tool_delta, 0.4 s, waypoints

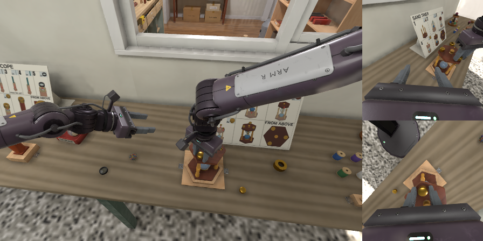R 69 515 312, 0 100 0, -71 0 70, 32. L -121 451 406, 74 53 41, 49 -1 -87, 64. Base. Head 6 47. Camera 1523, 0 73 68, 100 0 0

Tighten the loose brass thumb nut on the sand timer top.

R500500499500500453486 L500500499 B500500500
